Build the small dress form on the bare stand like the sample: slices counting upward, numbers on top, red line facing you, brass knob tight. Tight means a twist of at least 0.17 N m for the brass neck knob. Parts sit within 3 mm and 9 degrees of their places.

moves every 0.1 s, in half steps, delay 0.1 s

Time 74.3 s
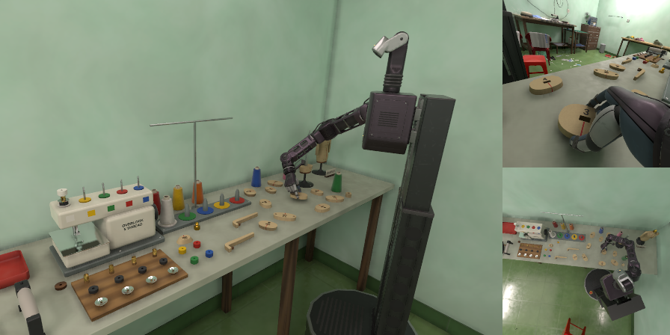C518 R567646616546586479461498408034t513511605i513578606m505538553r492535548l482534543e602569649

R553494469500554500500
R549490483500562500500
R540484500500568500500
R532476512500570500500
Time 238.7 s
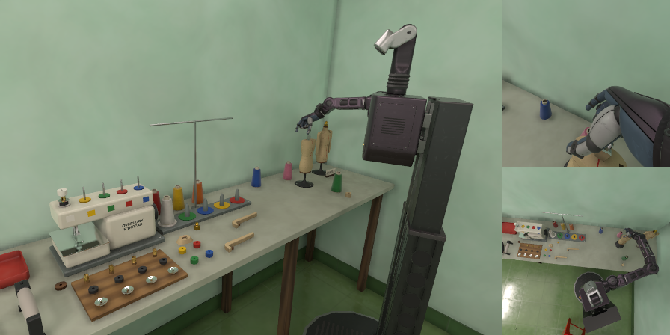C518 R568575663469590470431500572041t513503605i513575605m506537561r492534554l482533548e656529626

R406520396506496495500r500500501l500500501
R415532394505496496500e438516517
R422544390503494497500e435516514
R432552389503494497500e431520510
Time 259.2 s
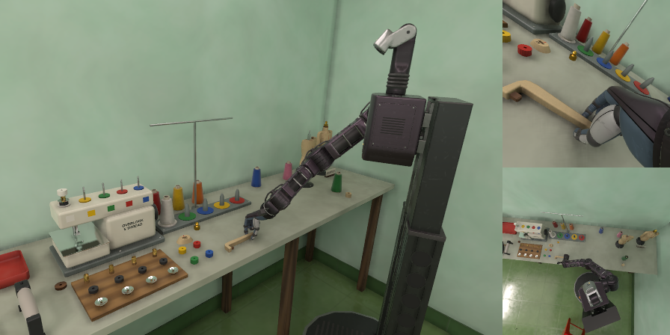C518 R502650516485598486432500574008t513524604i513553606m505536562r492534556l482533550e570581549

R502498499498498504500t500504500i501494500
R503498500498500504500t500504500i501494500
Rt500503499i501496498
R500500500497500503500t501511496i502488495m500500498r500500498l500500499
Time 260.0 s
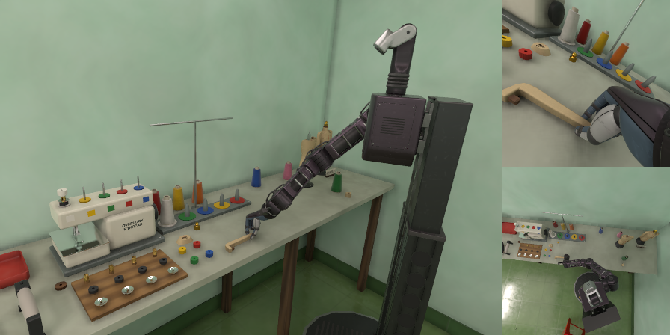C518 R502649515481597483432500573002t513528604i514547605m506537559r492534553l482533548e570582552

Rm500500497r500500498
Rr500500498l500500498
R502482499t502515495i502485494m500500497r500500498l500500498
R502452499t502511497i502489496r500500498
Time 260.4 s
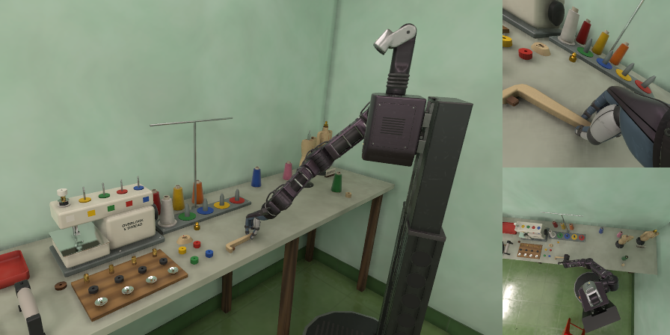C518 R503649515481597483432500573002t513528604i514547605m505537556r492534551l482533546e570582552

R500424500t502508498i502491497m500500498r500500498l500501498
R500408497498500501500t501507498i501493497m500501498r500501498e460446546
R499400496t501506499i500494498m500501499e431392542
R500400500t501505499i500495499r500502500l500501500e421360532
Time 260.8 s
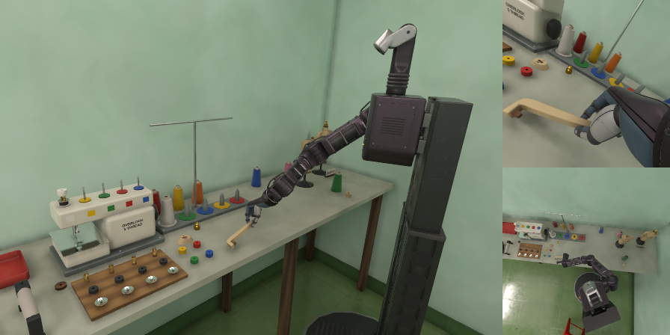C518 R502631515480596482432500573003t513527604i513548605m505538553r492534548l482534544e563571560

R501410504t501504499i501496499m500500502l500500501e439368519
R504420502r500500502l500500502e460390509
R504442499m500499503e477426501
R502468499t500503499i500497499
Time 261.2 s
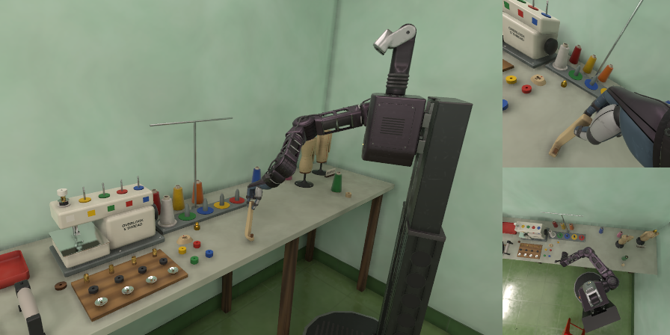C518 R503617515480596482432499573004t513526605i514548606m505537555r492535549l482534545e555552563

Rm500500502r500500501l500499501
R500498500502500499500
Rm500500501r500500501l500500501
hold
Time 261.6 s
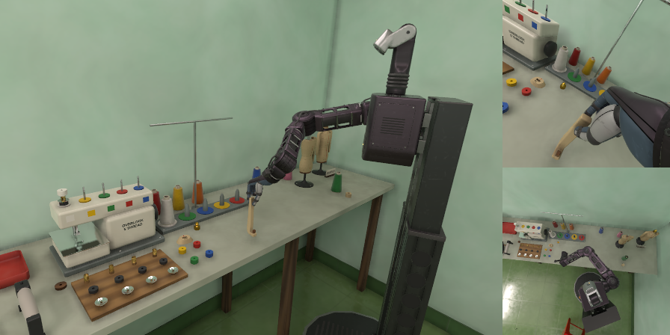C518 R503614516481597483432500573004t513526604i513548606m505537557r492535551l482533546e553548563

R503500503500496500500m500500501r500500501
R508496533500482500500e511504555
R517492571500466500500e519486600
R523490605500464500500e530470625
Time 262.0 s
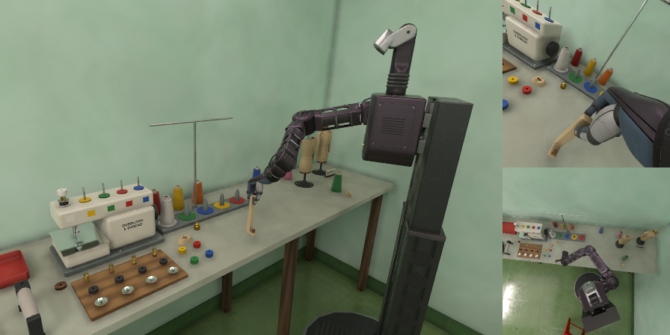C518 R503614519483597482427500568004t513526604i513548606m505537558r492535552l482534547e554548567

R529488621500470500500e543460630
R532486627499480498500e556462627
R533486620499486498500e565478613
R528488601500490500500e562482592
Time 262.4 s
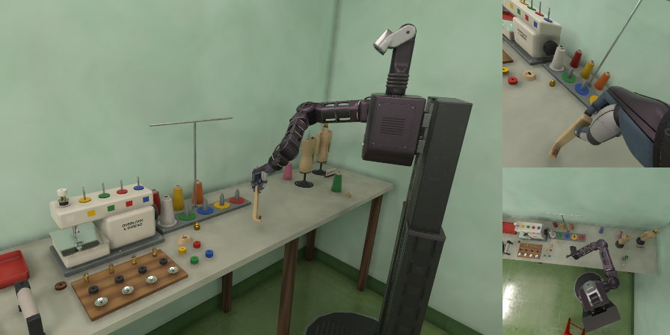C518 R510611546487597478414500552004t513526604i513548606m505537558r492535552l482534547e565540598

R521490572
R512494538
hold
hold
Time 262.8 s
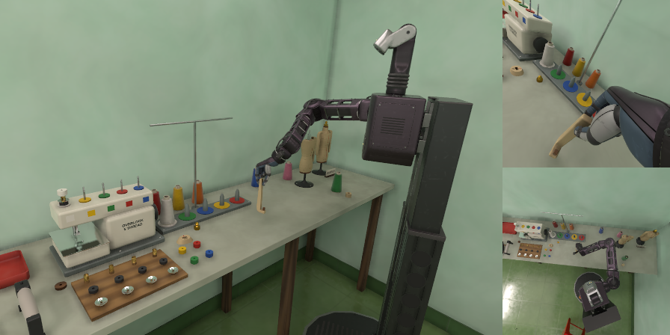C518 R513610557487597478413500550004t513526604i513548606m505537558r492535552l482534547e572539606

hold
hold
hold
hold
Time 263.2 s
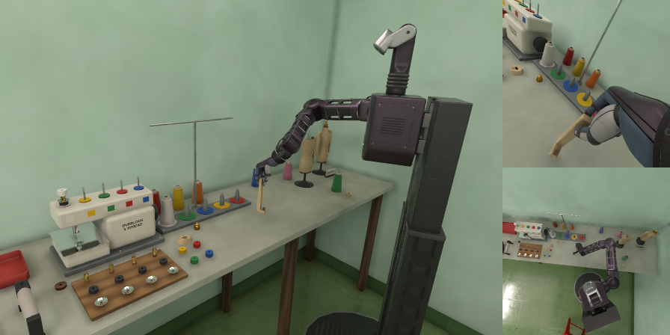C518 R513610556487597478413500550004t513526604i513548606m505537558r492535552l482534547e572539606

R500498497
hold
hold
hold
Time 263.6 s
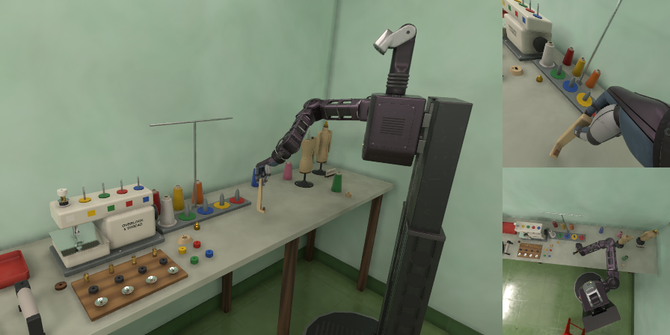C518 R512610556487597478413500550004t513526604i513548606m505537558r492535552l482534547e572539606

B496502500
B485507499
B471514499
B462518499
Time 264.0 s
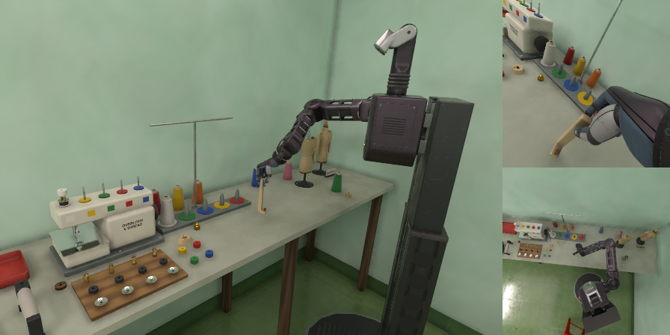C518 R515611554488597477413501550004t513526604i513548606m505537558r492535552l482534547e573539604

B462518499
B471514499
R494504505 B486507500
hold
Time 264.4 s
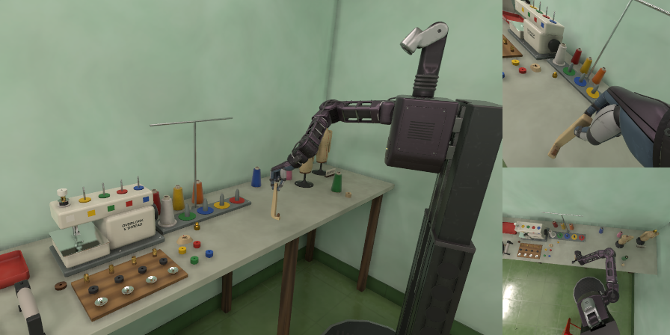C518 R527609541486597478414499550004t513526604i513548606m505537558r492535552l482534547e585539592

hold
hold
hold
hold
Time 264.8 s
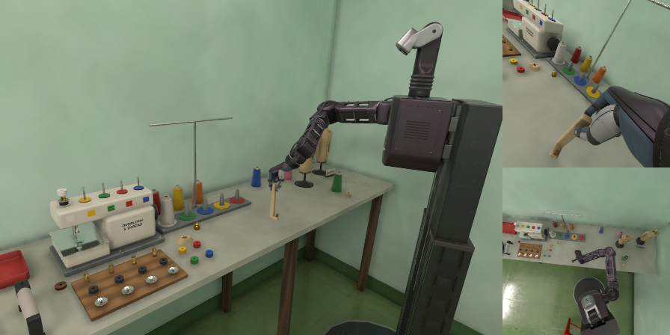C518 R525611543487597478413500550004t513526604i513548606m505537558r492535552l482534547e585539591

hold
hold
hold
hold
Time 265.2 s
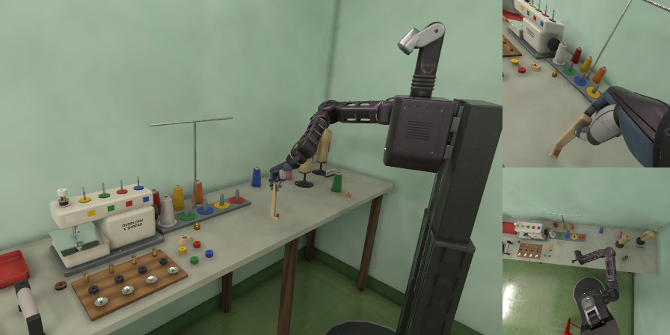C518 R526610542487597478413500550004t513526604i513548606m505537558r492535552l482534547e585539591

hold
R465500512500508500500
R427502527500516500500
R393504538500522500500e466504458
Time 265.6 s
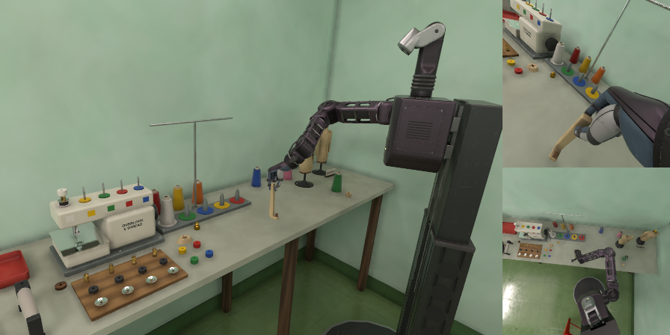C518 R522610544486597478415500553004t513526604i513548606m505537558r492535552l482534547e585539591

R383504542500524500500e455506443
R380502545501526502500e455514433
R386502547501524502500e457526426
R401502547501518502500e464528425
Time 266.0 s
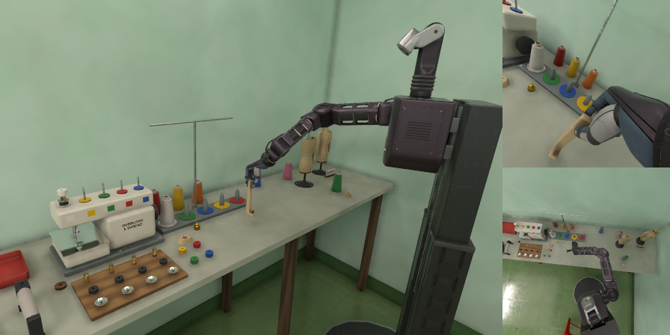C518 R495612554483597481426501567004t513526604i513548606m505537558r492535552l482534547e575542577

R416502547501510502500e473530427
R436500551501500502500e479532436
R453498552501492502500
R472498554500486503500
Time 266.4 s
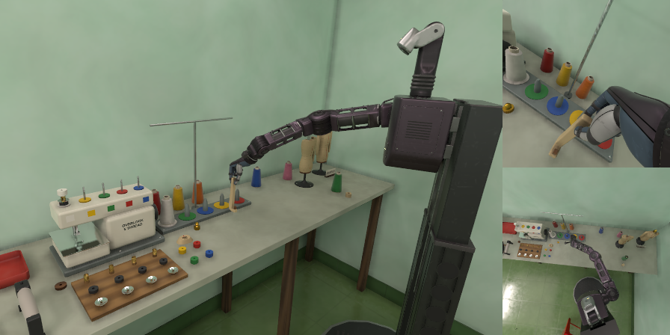C518 R481612564483597481427501569004t513526604i513548606m505537558r492535552l482534547e570548564

R490500552500478503500
R508498554501470502500
R520496557501462502500
R533496556501458502500
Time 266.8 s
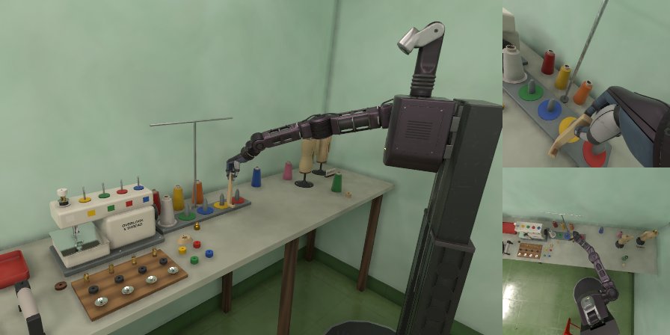C518 R482612575487597478415500553004t513526604i513548606m505537558r492535552l482534547e572551567

R543496552500456500500
R552494553500456500500
R559494552500456500500
R576496559501456502500
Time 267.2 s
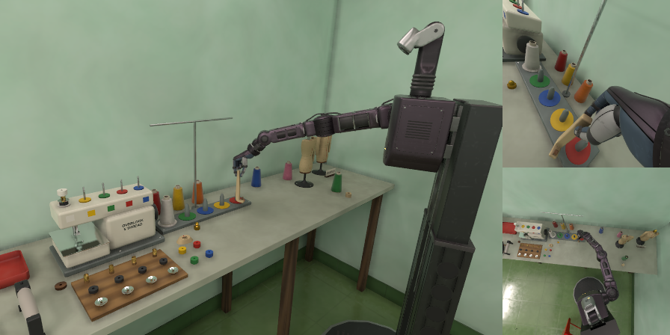C518 R490611585492597475404500530004t513526604i513548606m505537558r492535552l482534547e578551578

R591498567501456502500
R607502571500462500500e584504583
R613504568500472500500
R621506562502482499500
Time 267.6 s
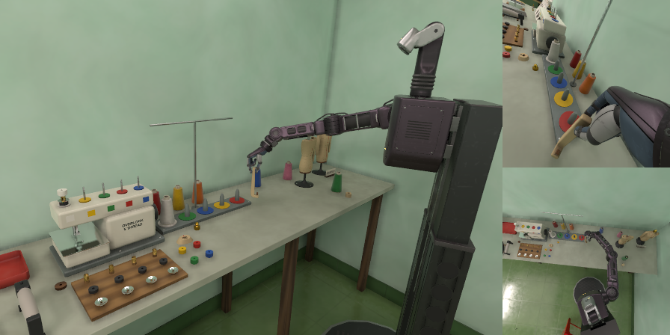C518 R508611599498597474400499503004t513526604i513548606m505537558r492535552l482534547e593553594

R625506560
R627508559499496498500
R620508557499498498500
R602508552
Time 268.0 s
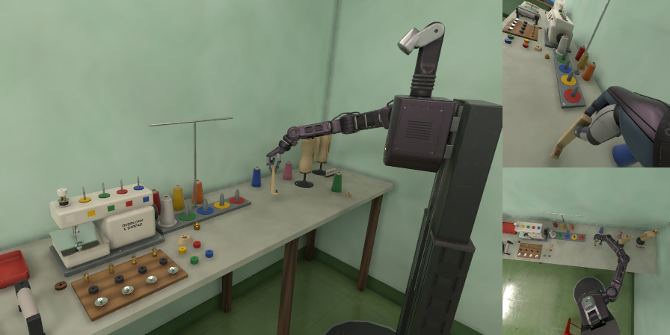C518 R533613611500597475400499497004t513526604i513548606m505537558r492535552l482534547e615553608

R577506542503498497500
R541504522514498498500
R514502504527500500500e521476511
R502502493538500501500e515472511
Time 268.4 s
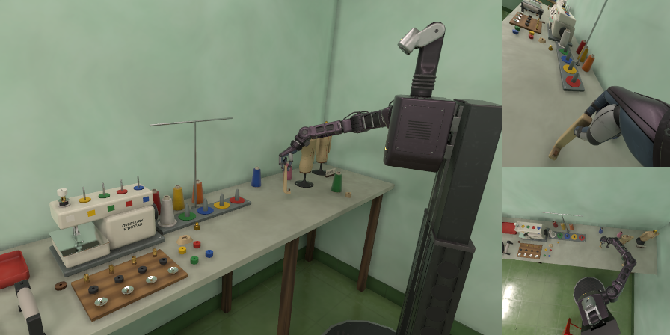C518 R546614619501598481400500496004t513526604i513548606m505537558r492535552l482534547e628552612

R502500490541500501500
R501500489544500501500
R501500489544500501500
R499502490545500503500
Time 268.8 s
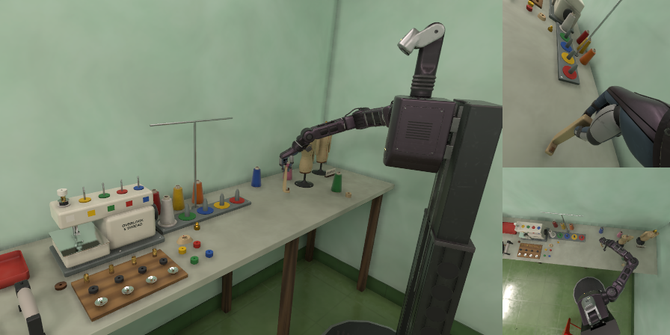C518 R546615619500599513400500496004t513526604i513548606m505537558r492535552l482534547e631547614

R501504492545500503500
R501502492545500503500
R499504490542500503500
R498514480533500501500
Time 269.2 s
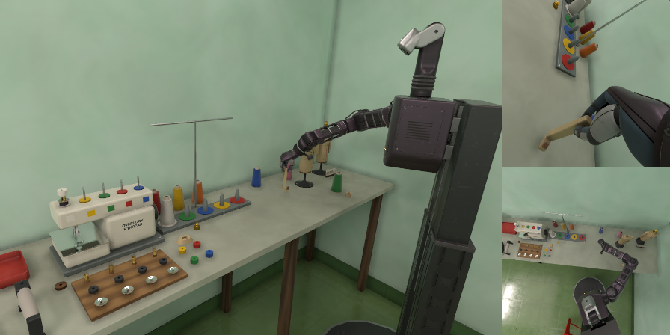C518 R546616618498591542400500496004t513526604i513548606m505537558r492535552l482534547e631550613

R499526466520500501500
R502540451506500500500
R504546441494500500500
R504550438482500497500
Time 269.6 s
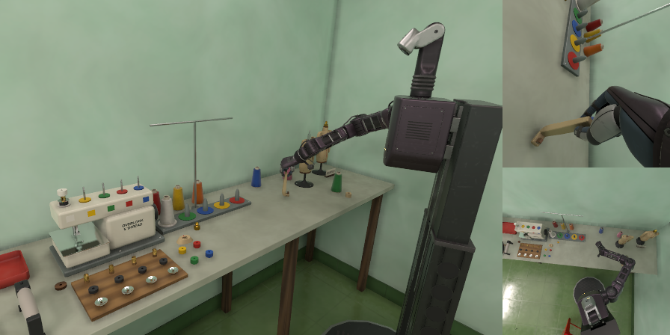C518 R546621611497587548400499496004t513526604i513548606m505537558r492535552l482534547e629555611

R504552438472500498500
R502556445467500499500
R502560451467500499500
R501564456465500499500
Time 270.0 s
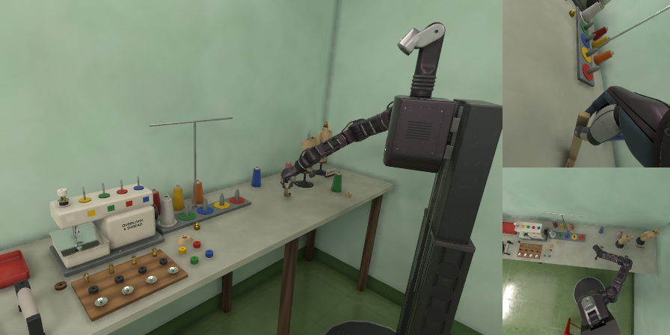C518 R546633599498595531400500496004t513526604i513548606m505537558r492535552l482534547e627561609

R503566460465500499500
R502556472470500500500
R501542480476500500500e485508492
R501530489480498499500
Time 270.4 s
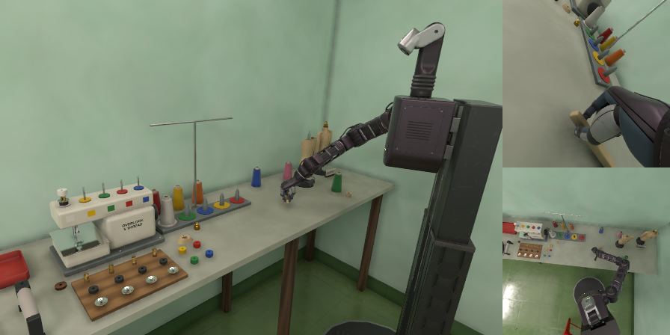C518 R547645592499600510400500496004t513526604i513548606m505537558r492535552l482534547e625566606

R499522493484500500500
R500512497490500501500
R502504499
hold
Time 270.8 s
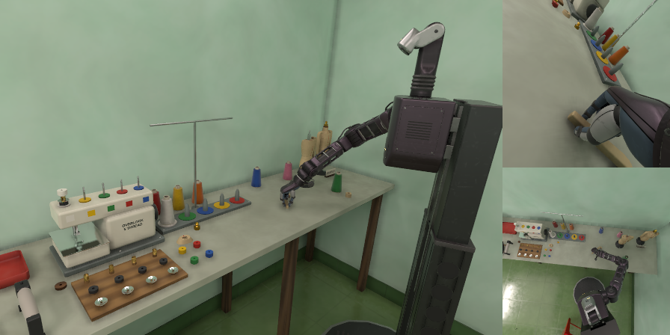C518 R547649590499600500400499496004t513526604i513548606m505537558r492535552l482534547e623566605

hold
R500500497503500500500t500502500i500499500
Rt501500500i500499500
R500498497504500499500t500498500i500502500
R500492497t500496500i500504500
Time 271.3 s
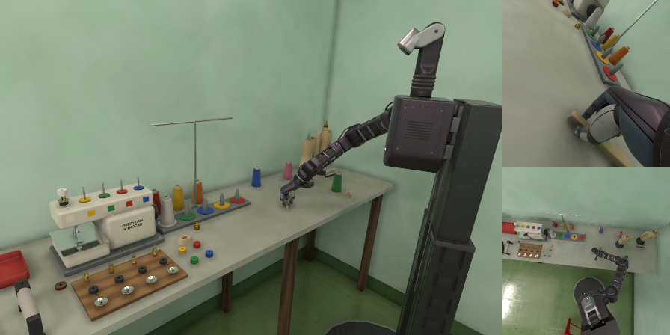C518 R547649591499600501400499496005t513525605i513549606m505537558r492535552l482534547e623567605

R500472500497500500500t499489500i499513499m500500501r500500501l500500501
R501450504490502501500t499489500i499515500m500500502r500500502l500499502
R503448513483502499500t500493500
R505462517477504499500i500505500m500500502r500499502l501499502
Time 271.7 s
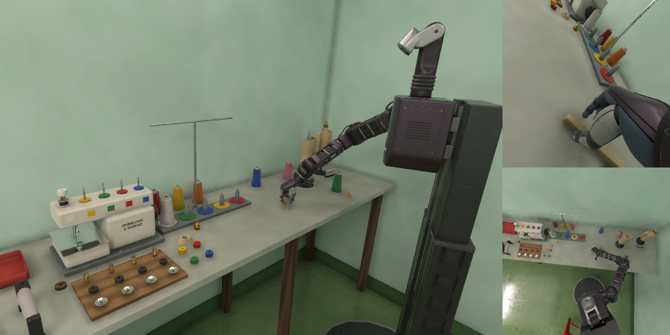C518 R547644591499600499400499496019t512517605i513560606m505537559r492535553l482534548e624563607

R503474519477506499500m500500502r500499502
R502482517479506500500
R503486513482504500500l500500501
R502488511484502500500
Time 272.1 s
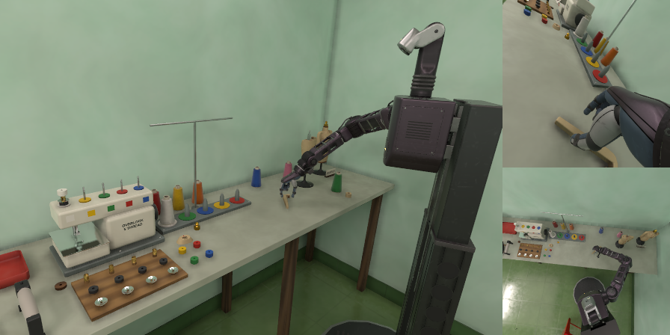C518 R547638595500598483400500500024t513514605i513565606m505537562r492534555l482533550e623554610

R502502506489502499500
R501516502490502501500e502520493
R502516496
hold
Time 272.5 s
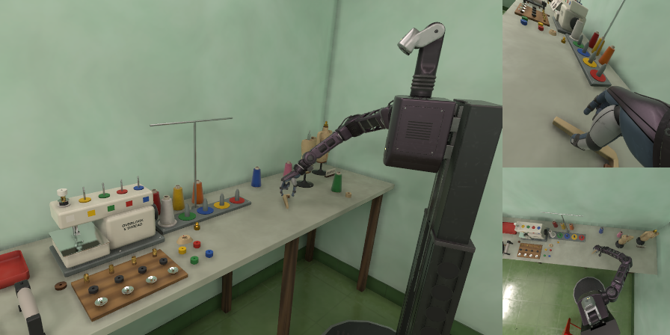C518 R548639596499597475400500501024t513514605i513565606m505537562r492534555l482533550e623555610

hold
hold
R501516492500498500500t500505500i500494500
R499534487
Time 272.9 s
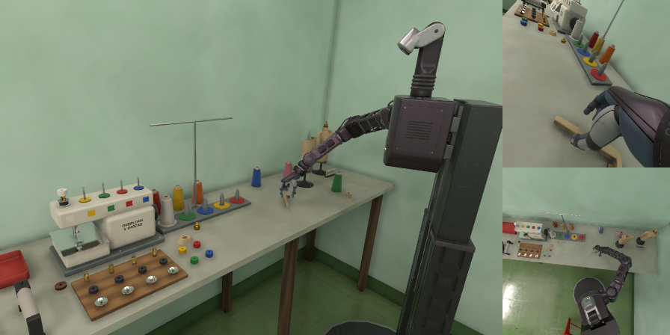C518 R548641596499597474400499501023t513515605i513563606m505537562r492534555l482533550e623557609

R501542486499498498500t500505500i500494500
R501536489t500505500i500494500
R502526490t500505500i500494500
R501516492t500505500i501494500
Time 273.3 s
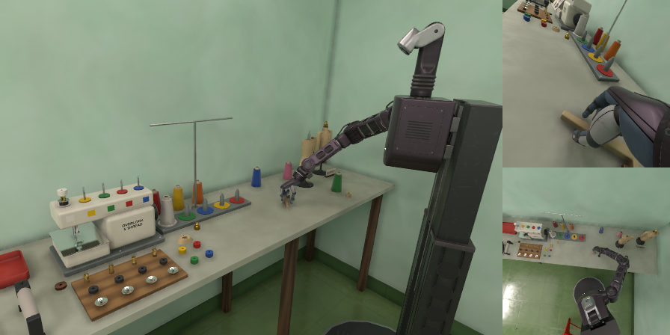C518 R548648594500596474400500500014t513521605i513556606m505537562r492534555l482533550e622563606

Rt500505500i501494500
R500502497498500501500t500505500i501494500
R502500499497498500500t499505500i500494500
R502500499497500500500t500505500i500495500
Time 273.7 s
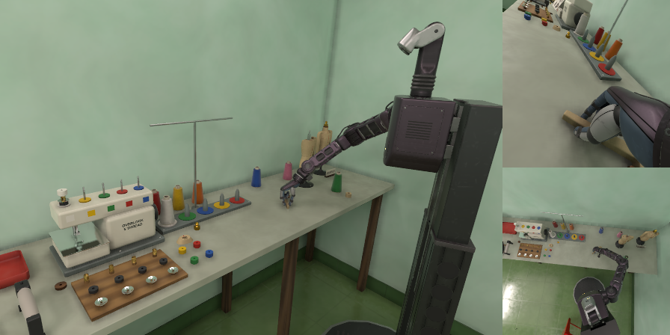C518 R548649593500596473400500500005t513526605i514550606m505537562r492534555l482533550e622565605

R502498499497500500500t500507498i501491497l500500499
R502500499497500500500t502515494i503484493m500500497r500500498l500500498
R502500499497500500500t502522491i504479489l501500498
R499498498497500500500i504480490r500500497l501500498
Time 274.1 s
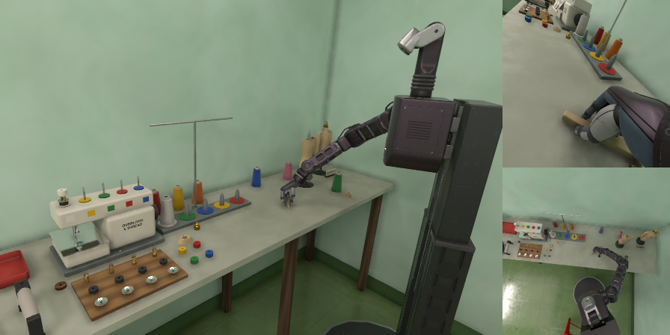C518 R548649593500596471400500499003t513527605i514548606m505537560r492534554l482533549e623566605

Rt502522491i503479490m500500497l501500498
Rr500500498l500500498
Rm500500497r499500498l500500498
hold
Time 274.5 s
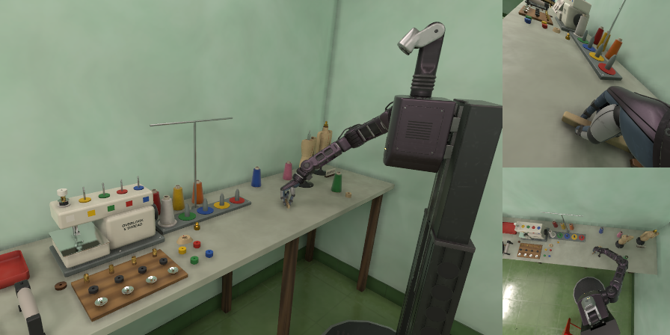C518 R548649593500595470400500499002t512528604i515548606m505537557r492534551l483533546e623567604

Rt504521492m500500498r500500498l500500498
R504484505503498500500
R506456519507496502500m500500498r500501498l500501498
R513432545517490501500
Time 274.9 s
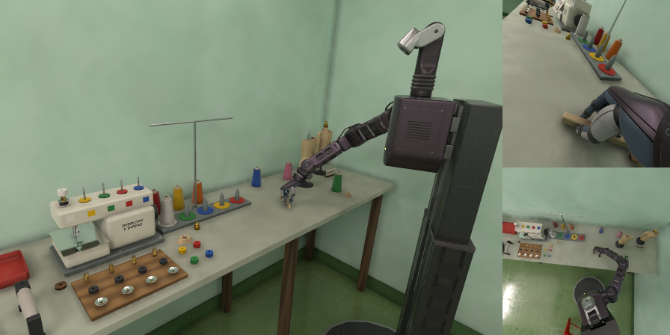C518 R548647594500596471400500498002t512528604i515548606m506537555r492533549l482533544e623566605

R521424572528484502500
R528428592539478505500e535438531
R531434598548472509500t505521492m500501499r500501499l500501499
R531444593555468511500
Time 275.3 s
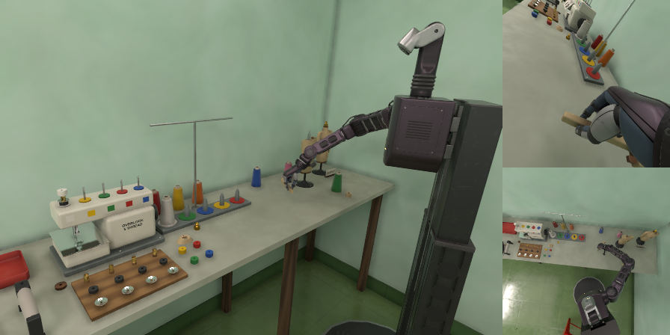C518 R553632613499600496401498484002t512528604i515548606m506537553r492535548l482534543e631552612

R530450586559464515500
R528458577558464521500
R527462570555466523500r500501499
R525466558550472523500
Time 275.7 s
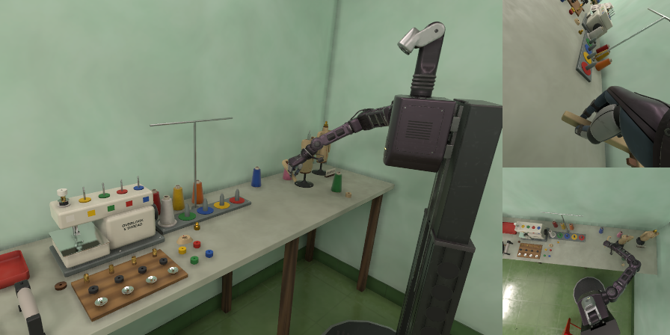C518 R557624629485595529407497462002t513528604i515548606m506538553r492535547l482535543e638548614

R521470545543478521500
R516476531533482519500
R515480524526486517500
R514482522523488514500
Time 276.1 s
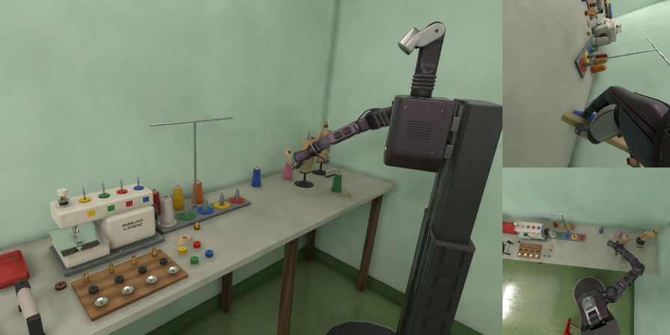C518 R561618639467580549415496448002t513528604i515548606m506538553r492536547l482535542e647547614

R513482518523490514500
R512482516522490516500
R512482516522490516500
R512480516522490516500
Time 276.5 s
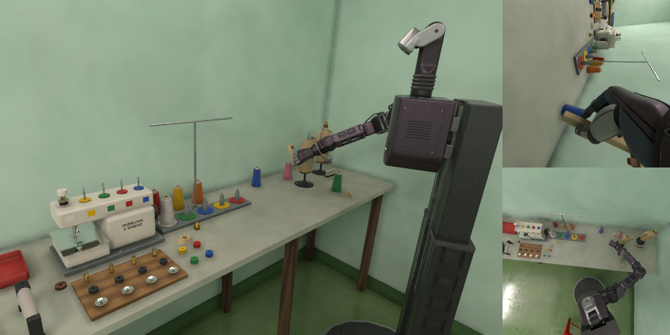C518 R564614644454567558420496441002t513528604i515548606m506538553r492536547l482535542e656553611

R512478516521490518500
R516474521525490523500t505521491
R521470530529490527500e530586450
R524470540532490528500e515594444
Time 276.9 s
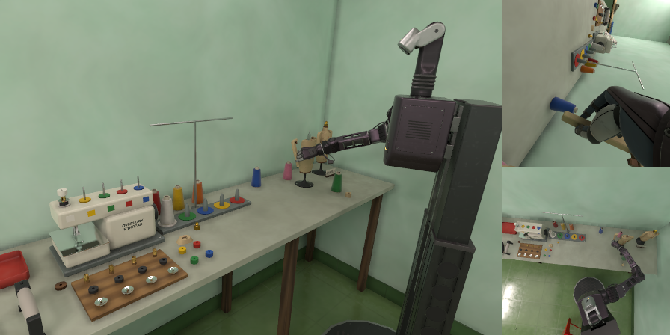C518 R566610647442552563424495435002t514528604i515548606m506538553r492536547l482535542e661561607

R527474548528490526500e492586448
R519480539520494520500e481558466
R507488520e484528485
R500496506504500502500
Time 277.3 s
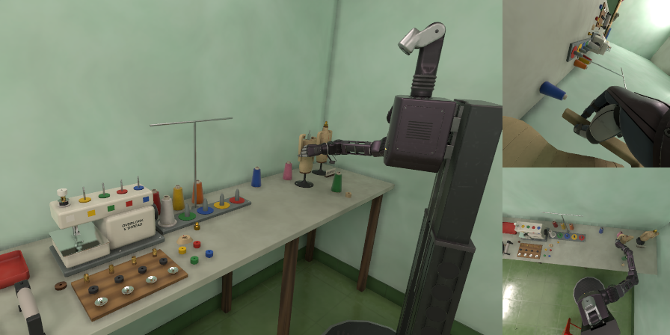C518 R570605655432532566429494430002t516528604i515548606m506538553r492536547l482535542e662576598

R499498498
hold
R500498500501500502500
R502506506508496503500
